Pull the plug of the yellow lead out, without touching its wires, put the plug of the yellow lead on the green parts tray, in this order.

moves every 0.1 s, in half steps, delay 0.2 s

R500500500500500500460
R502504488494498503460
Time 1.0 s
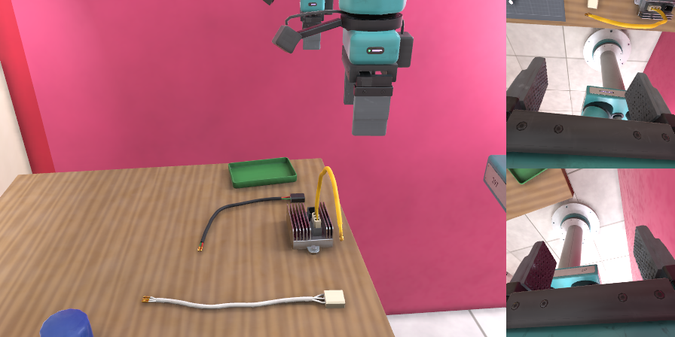C528 R531569536500600500507500600094 L532559393501600500506500600094

R505510467487494508460
R506516448480490513464
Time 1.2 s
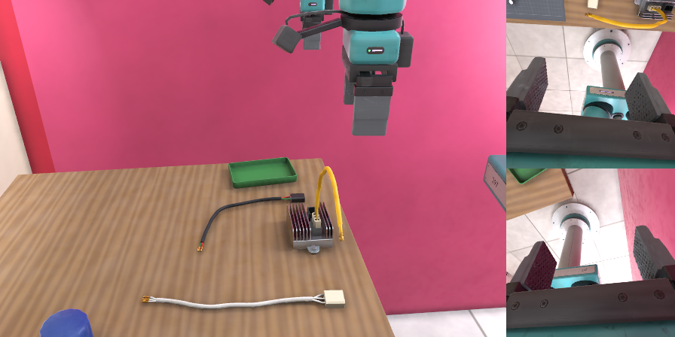C528 R531569536500600499507501600089 L532559393501600500506500600094

R508522434472488518500
R511524426471488521500
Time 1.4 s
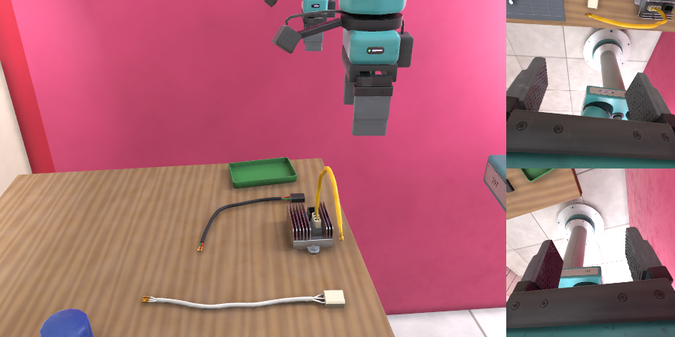C528 R532570531496600493504507600071 L532559393501600500506500600094

R512524419471488523500
R512526415471490523500
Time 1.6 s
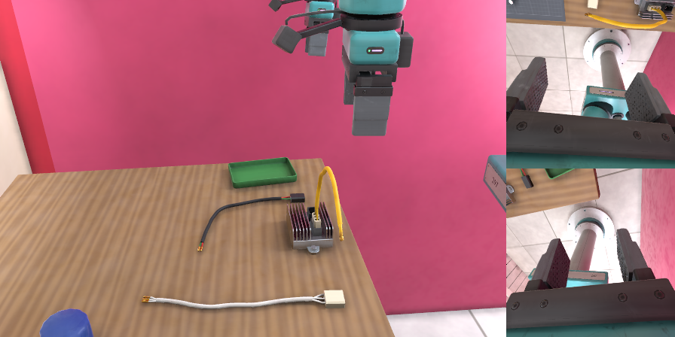C528 R533573524490598482498518598053 L532559393501600500506500600094

R513528409471492524500
R514530403474494526500
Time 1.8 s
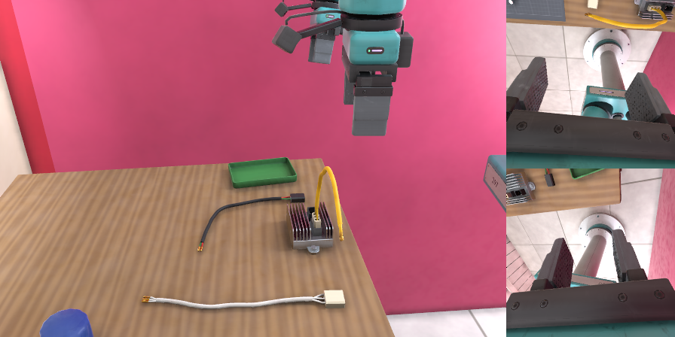C528 R534576515483594472492527596048 L532559393501600500506500600094

R513530399478498526500
R513532397481500525500
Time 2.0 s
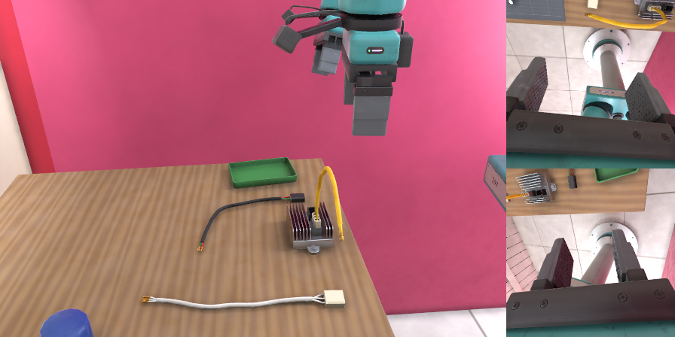C528 R536579504475589462487536592048 L532559393501600500506500600094

R513534397484500527500
R511536399490502526500
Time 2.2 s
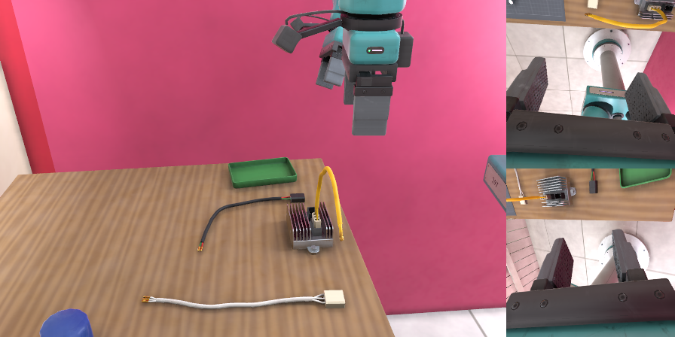C528 R537582493467583455483542589048 L532559393501600500506500600094

R509538400496504525500
R508540402502506524500
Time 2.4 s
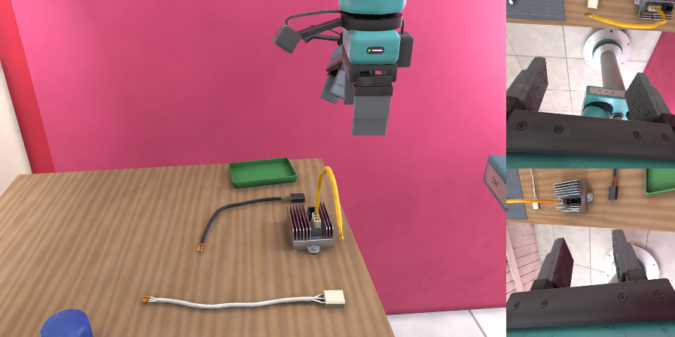C528 R538586482459577451479544587048 L532559393501600500506500600094

R506540404507508523500
R503542400513508522500
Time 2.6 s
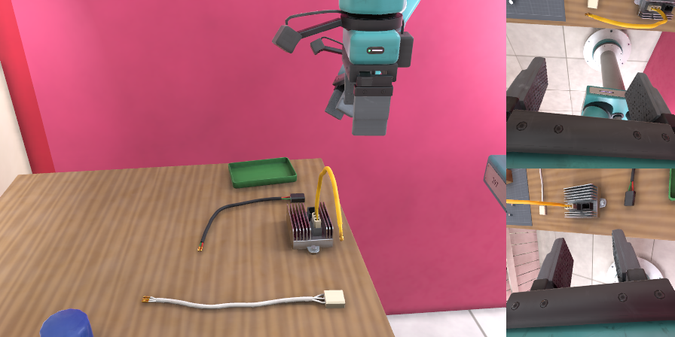C528 R539591472451573452477543587048 L532559393501600500506500600094

R502542403520510523500
R497546411523512521500
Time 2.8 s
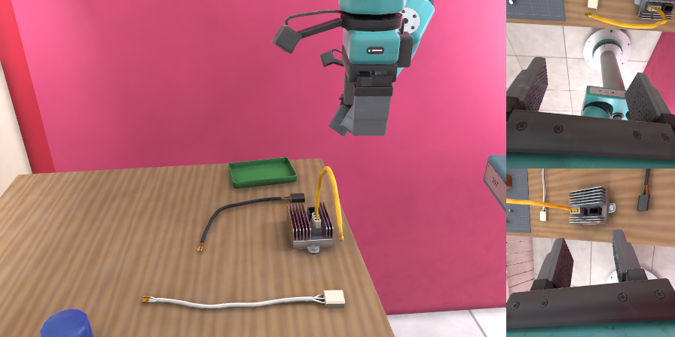C528 R540595461444570456476537590048 L532559393501600500506500600094

R492546418525514520500
R483548428527516518500
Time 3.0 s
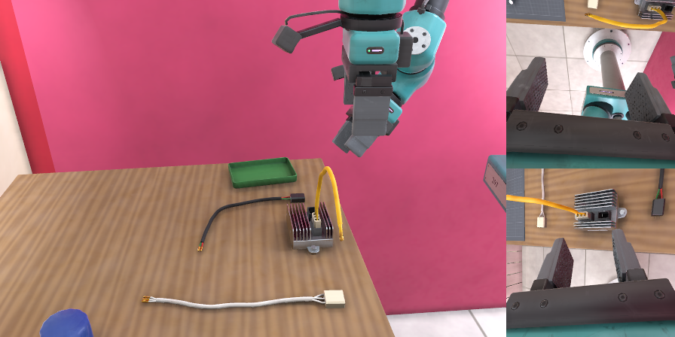C528 R540600451436568465478527594048 L532559393501600500506500600094

R476550437527518516500
R471544458522518513500
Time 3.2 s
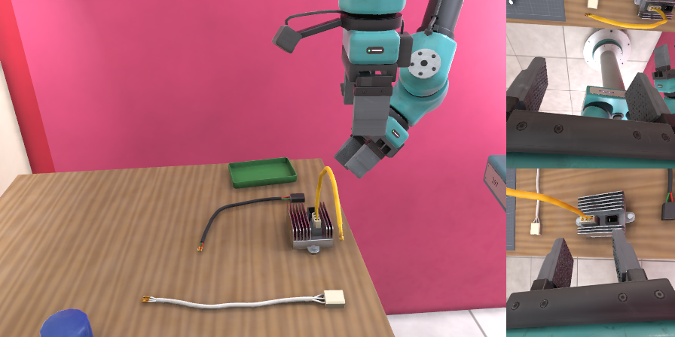C528 R539606442429566475481516597048 L532559393500600500506500600094

R475532480516516510500
R483516494507510505500
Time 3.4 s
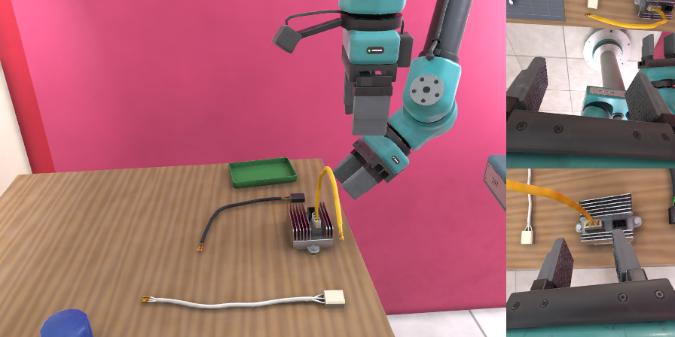C528 R536611436424564487488506599048 L532559393500600500506500600094

R493506497502504502500
hold
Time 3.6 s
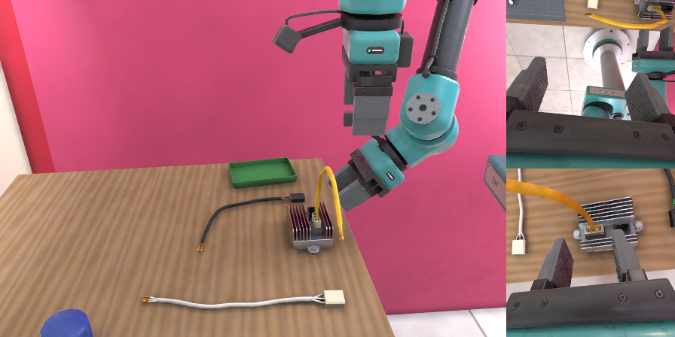C528 R533614435422562494493500600048 L532559393500600500506500600094

hold
R498502500
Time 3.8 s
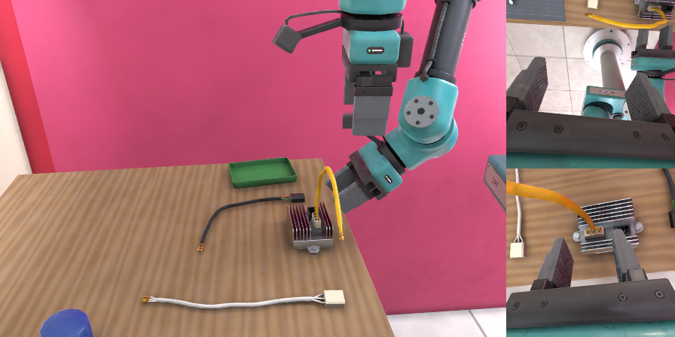C528 R533614435421562495494500600048 L532559393500600500506500600094

R488510502
R476520502
R470526500
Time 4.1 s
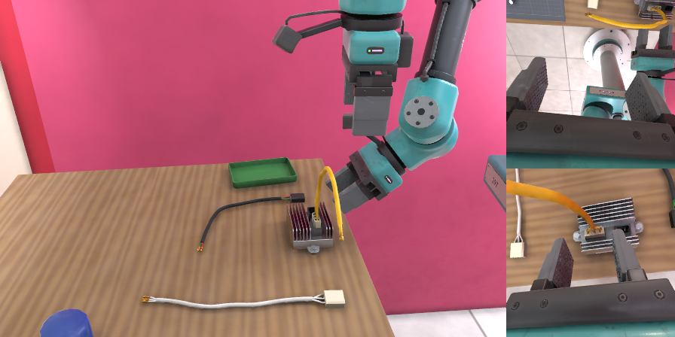C528 R533614435421562495494500600048 L532559393500600500506500600094

R468528501
R470526502
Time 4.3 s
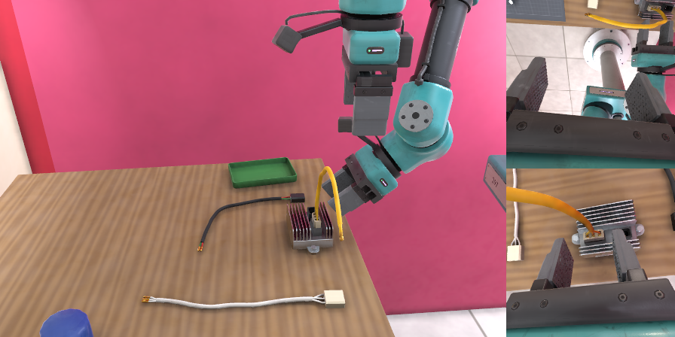C528 R530617435422562495494500600048 L532559393500600500506500600094

R474520500
R482516499
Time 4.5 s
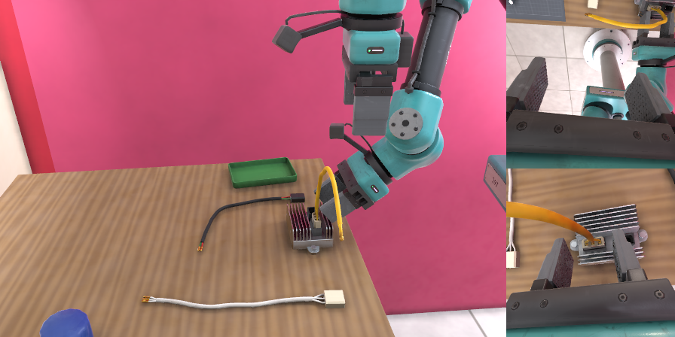C528 R527620435422562495494500600048 L532559393500600500506500600094

R486510500
hold
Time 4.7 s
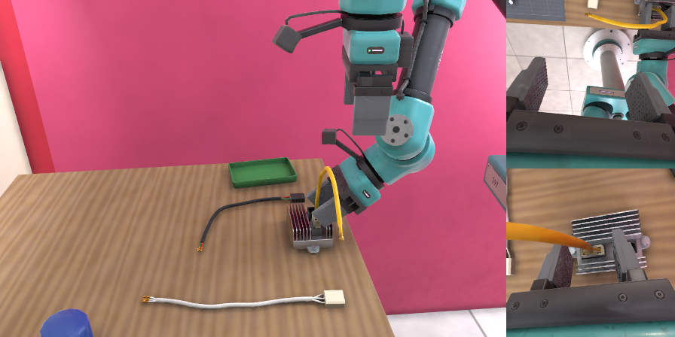C528 R524622435421562495494500600048 L532559393500600500506500600094

R498502500
hold
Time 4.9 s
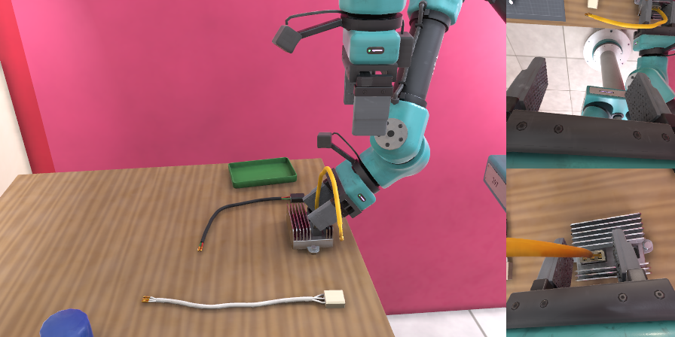C528 R522623435421562495494500600048 L532559393500600500506500600094

hold
R500500498500500500460
R500500498500500500460
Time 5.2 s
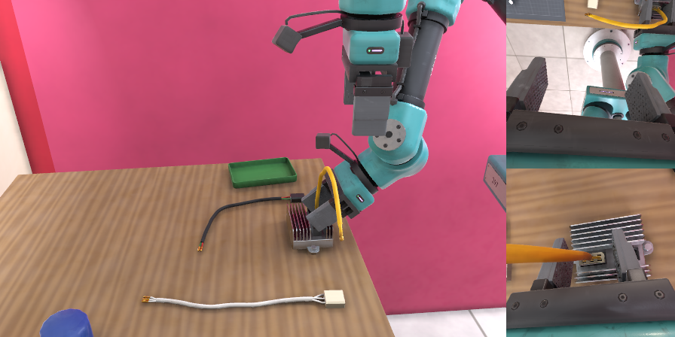C528 R522623435421562495494500600048 L532559393500600500506500600094

R500500500500500500460
R500500500500500500465
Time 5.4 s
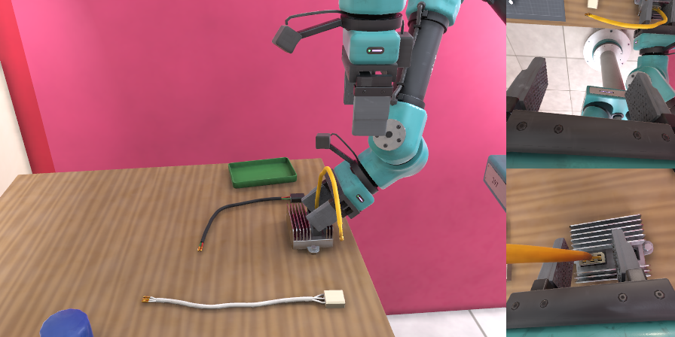C528 R522623435421562495494500600043 L532559393500600500506500600094

hold
hold
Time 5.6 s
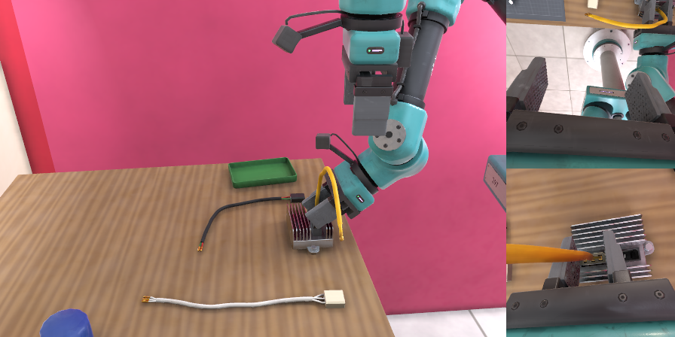C528 R522623435421562495494500600030 L532559393500600500506500600094

hold
R500496502
R502490502
R502486502
R502484500
R502480502
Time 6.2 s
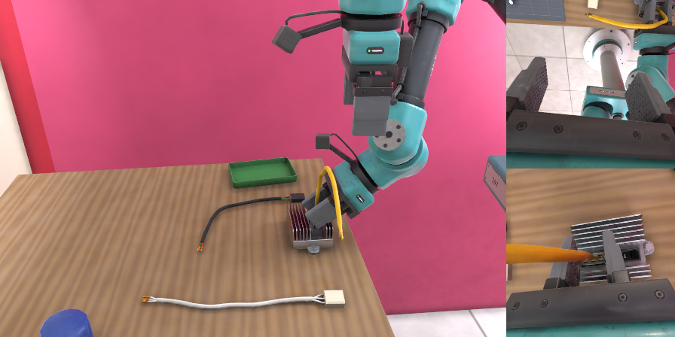C528 R522623435422562495494500600029 L532559393501600500506500600094

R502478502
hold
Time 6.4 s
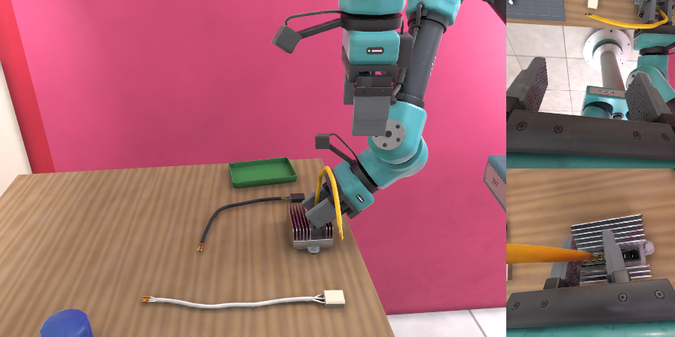C528 R522623435422562495494500600029 L532559393501600500506500600094

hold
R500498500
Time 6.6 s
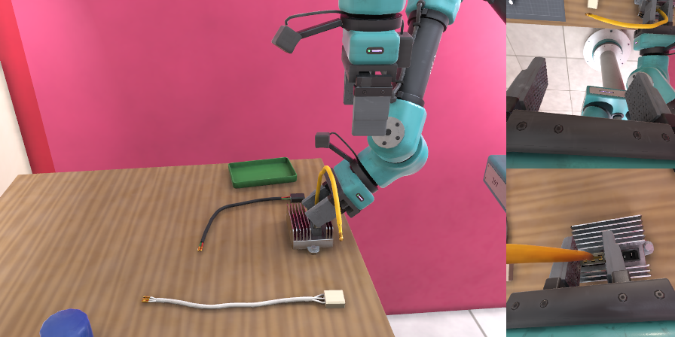C528 R522622435422562495494500600030 L532559393501600500506500600094

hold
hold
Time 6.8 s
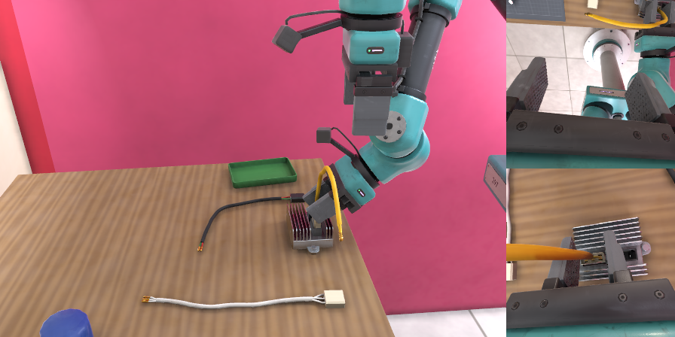C528 R522621435421562495494500600032 L532559393500600500506500600094

hold
hold
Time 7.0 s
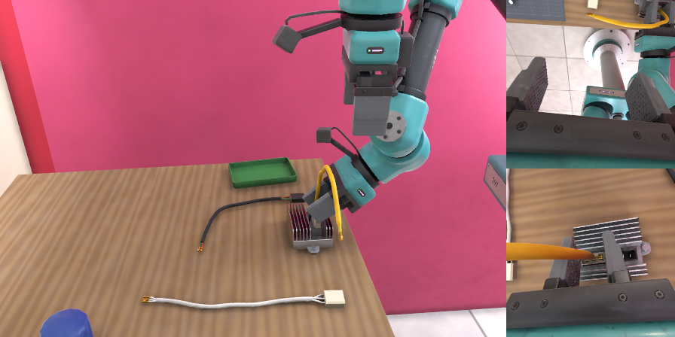C528 R522621435421562495494500600029 L532559393500600500506500600094

hold
hold
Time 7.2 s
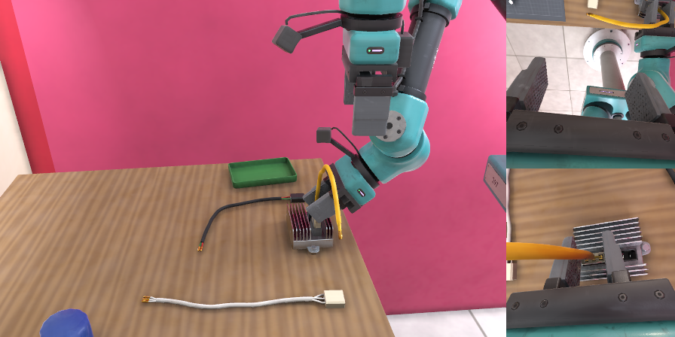C528 R522621435421562495494500600029 L532559393500600500506500600094

hold
R500500500500500500513
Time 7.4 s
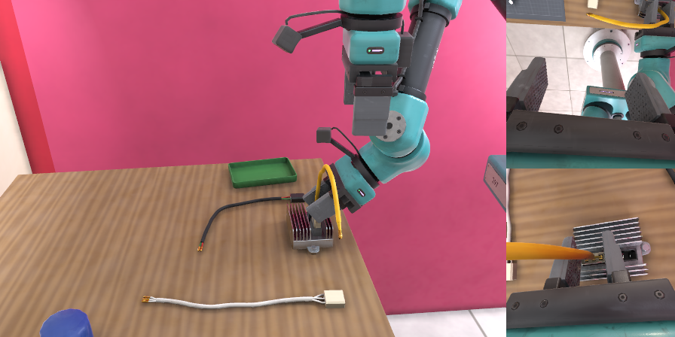C528 R522621435421562495494500600029 L532559393500600500506500600094

hold
hold
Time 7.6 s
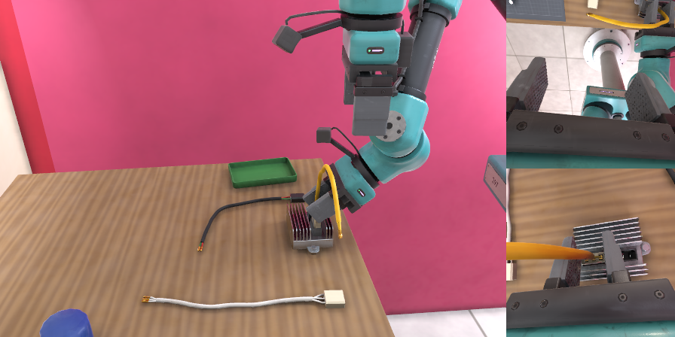C528 R522621435421562495494500600029 L532559393500600500506500600094

hold
R500504500
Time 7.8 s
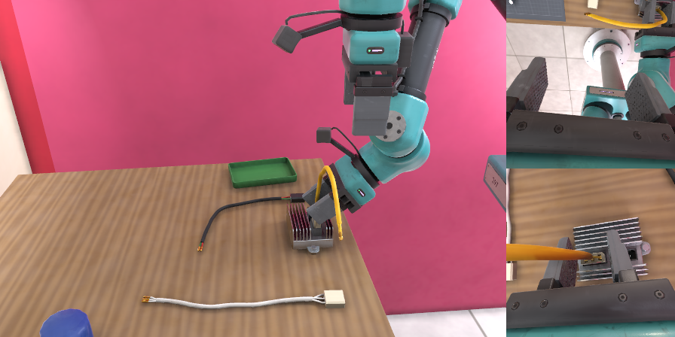C528 R522621435421562495494500600042 L532559393500600500506500600094

R498510500
R498514500
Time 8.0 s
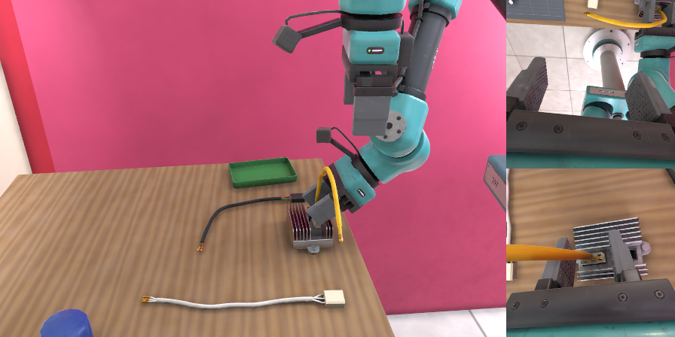C528 R522621435421562495494500600042 L532559393500600500506500600094

R498512498
R500508498
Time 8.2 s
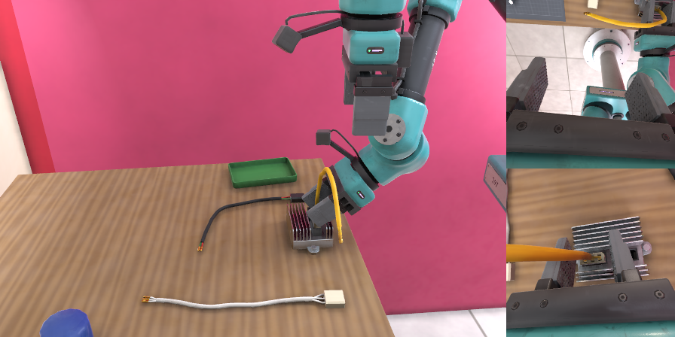C528 R522622435422562495494500600042 L532559393500600500506500600094

hold
hold
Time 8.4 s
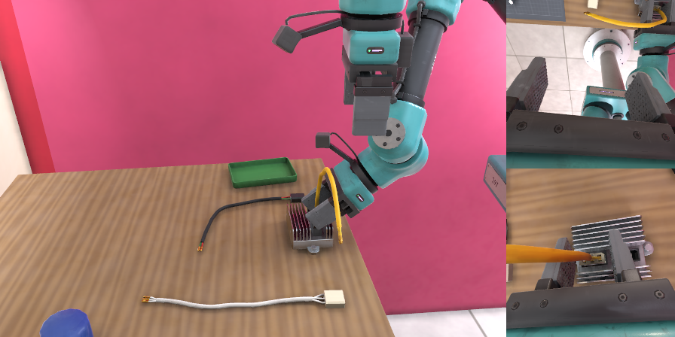C528 R522623435421562495494500600042 L532559393500600500506500600094

R500500500
hold
R500500500500500500460
R500500500500500500460
R500500500500500500460
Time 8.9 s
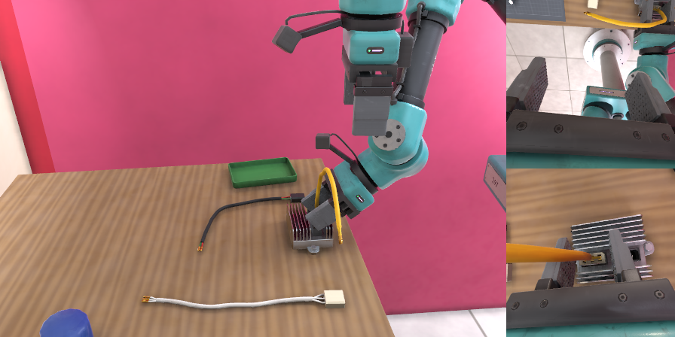C528 R522623435421562495494500600042 L532559393500600500506500600094

R500500500500500500467
hold
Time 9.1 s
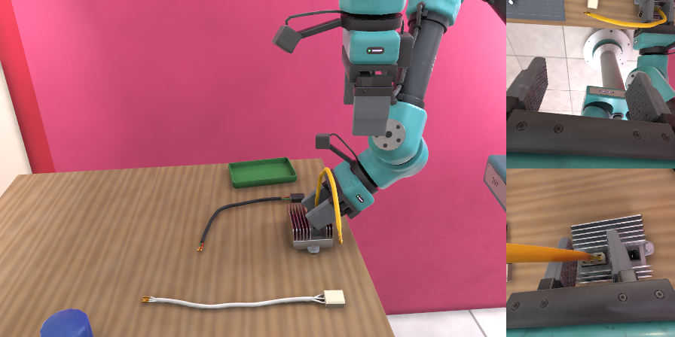C528 R522623435421562495494500600033 L532559393500600500506500600094

hold
R500498500
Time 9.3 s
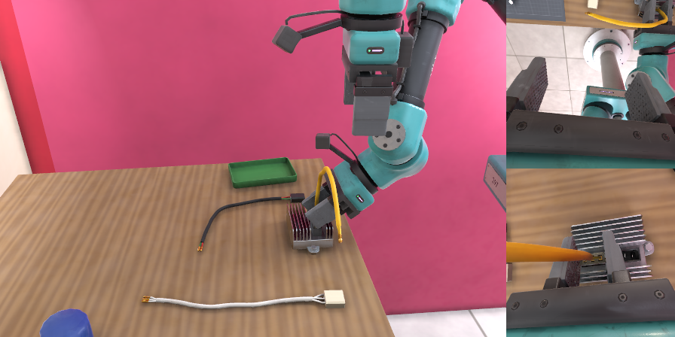C528 R522623435421562495494500600029 L532559393500600500506500600094

R500492500
R502488500
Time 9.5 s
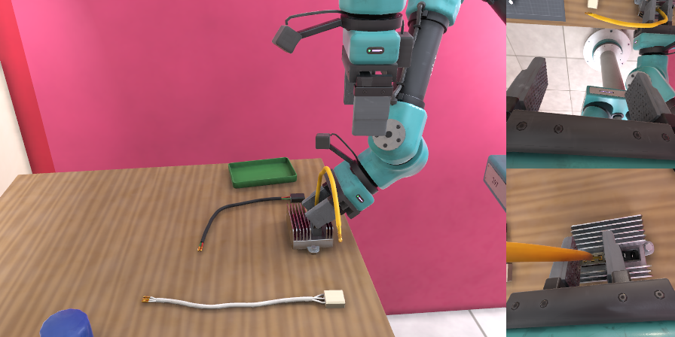C528 R522623435421562495494500600029 L532559393500600500506500600094

R502484500
R502482500
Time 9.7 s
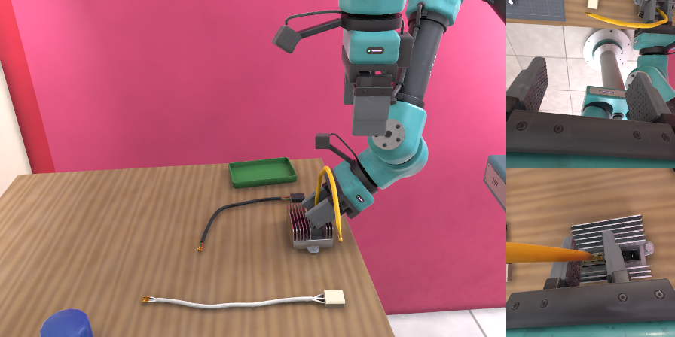C528 R522623435422562495494500600029 L532559393501600500506500600094

R502480500
R502482500
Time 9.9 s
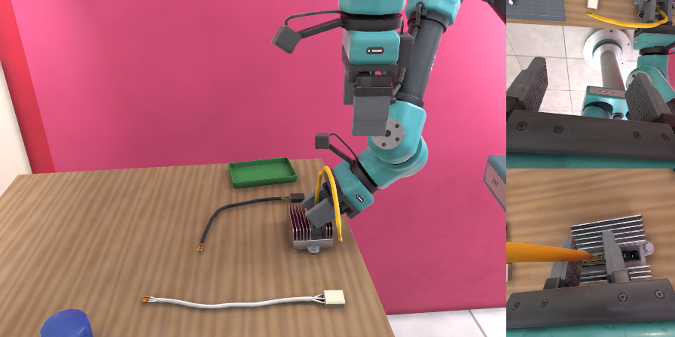C528 R522623435422562495494500600029 L532559393501600500506500600094

hold
hold
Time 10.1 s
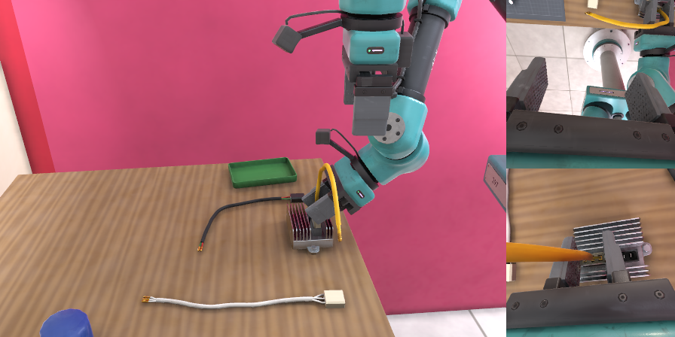C528 R522621434421562495494500600029 L532559393500600500506500600094

hold
hold
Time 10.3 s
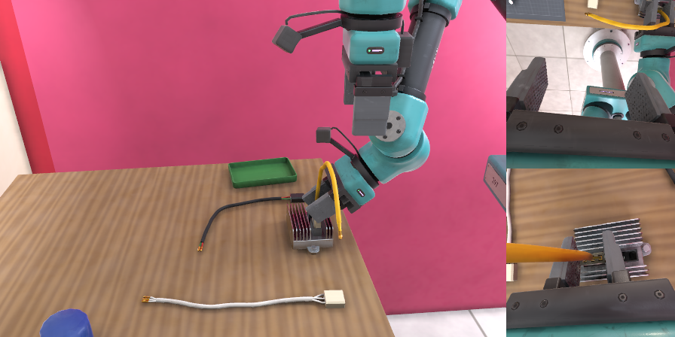C528 R522620434421562495494500600029 L532559393500600500506500600094

hold
hold
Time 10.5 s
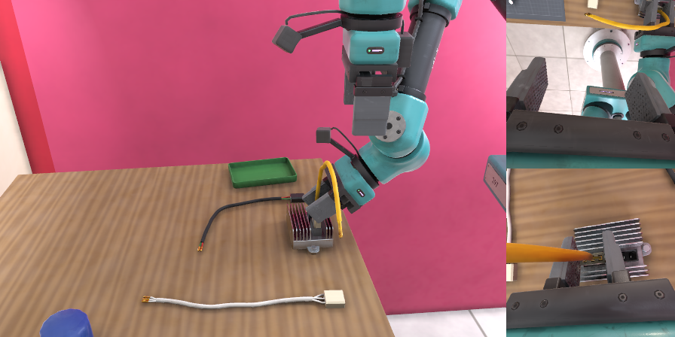C528 R522620434421562495494500600029 L532559393500600500506500600094

hold
hold
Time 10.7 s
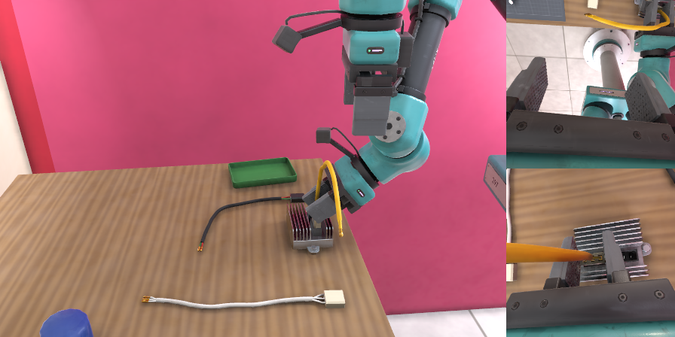C528 R522621434421562495494500600029 L532559393500600500506500600094

hold
R502488502
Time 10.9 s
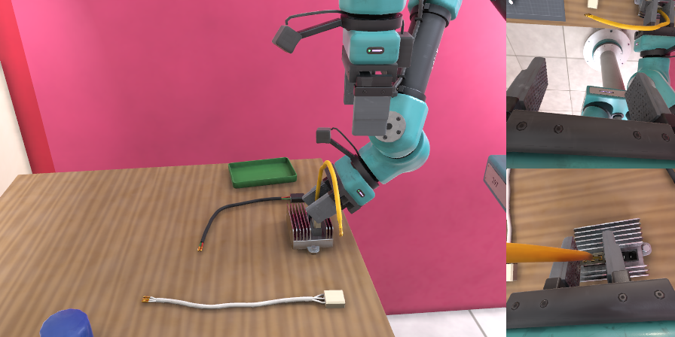C528 R522621434421562495494500600029 L532559393500600500506500600094

R502476502
R500462500
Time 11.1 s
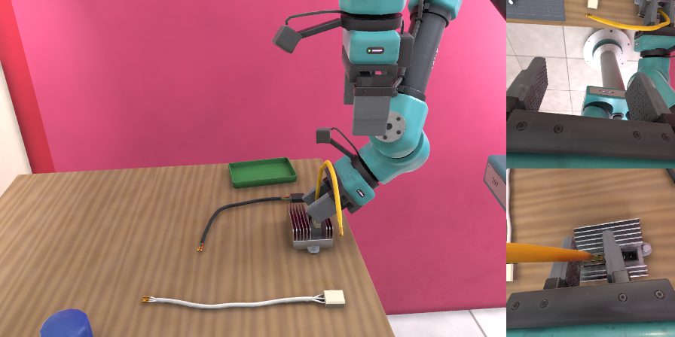C528 R522620434421562495494500600029 L532559393500600500506500600094

R498458502498500500500
R492468517490494499500
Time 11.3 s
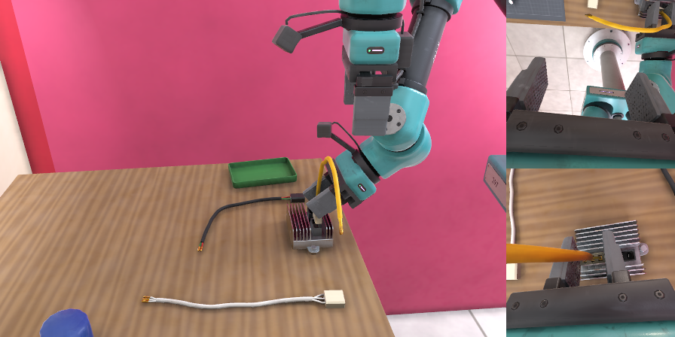C528 R522617435421562495494500600029 L532559393501600500506500600094

R487482534483488496500
R482488553476484491500
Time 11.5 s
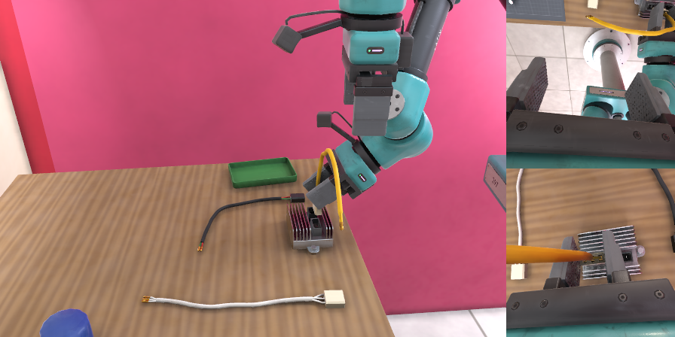C528 R522613435421561494493501600029 L532559393500600500506500600094

R479488564474480488500
R478490570475480483500
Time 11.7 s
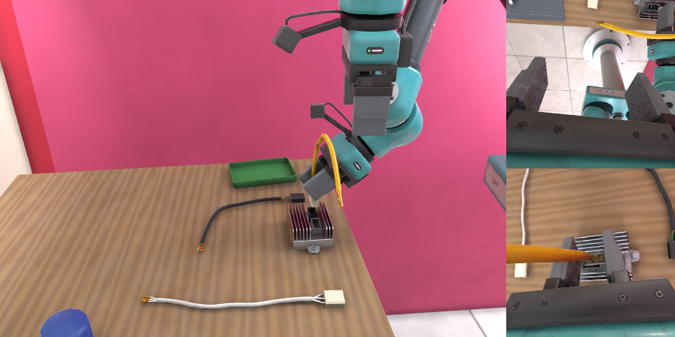C528 R520611440423562485488509599029 L532559393500600500506500600094

R478490572479482481500
R477494574485484480500
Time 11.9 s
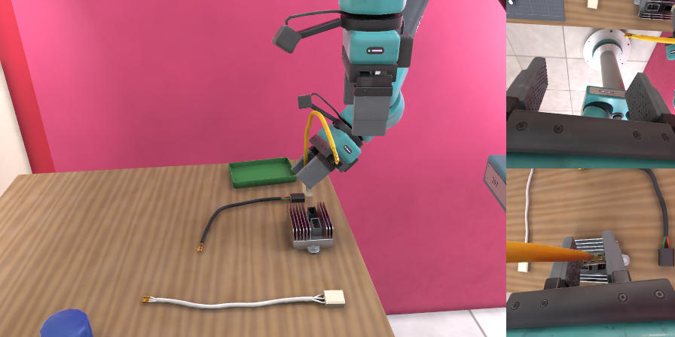C528 R518610447428564473481520596029 L532559393500600500506500600094

R476496572489486479500
R481500563493488481500
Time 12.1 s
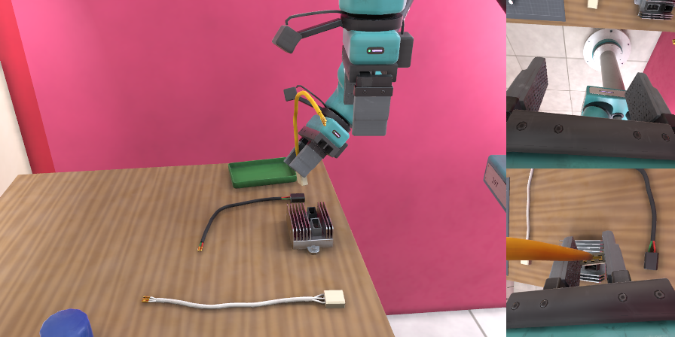C528 R515609455435567464477528593029 L532559393500600500506500600094

R487502548500492484500
R489504536504496487500
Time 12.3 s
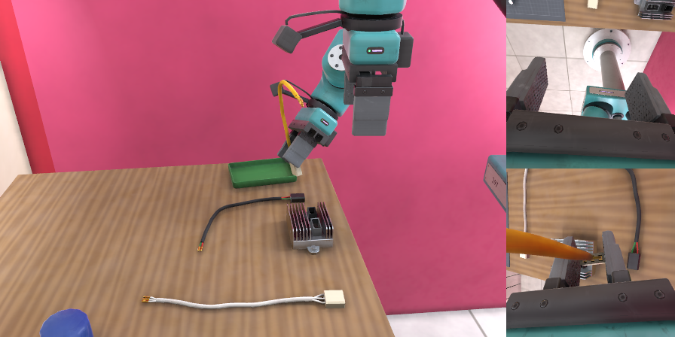C528 R512608463443570458475534591029 L532559393500600500506500600094

R492504529504498489500
R493506531502498490500
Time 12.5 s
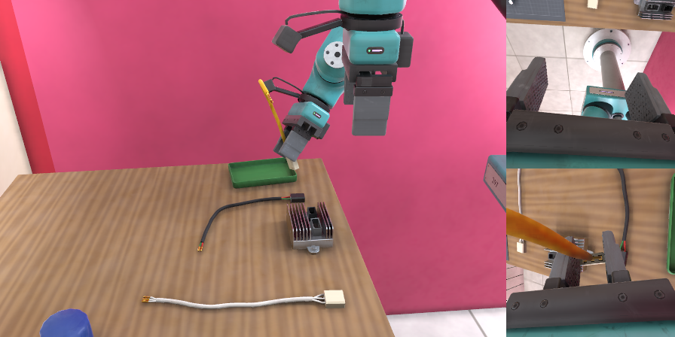C528 R511609467448573456474535590029 L532559393500600500506500600094

R491504532502496490500
R488508538506496485500
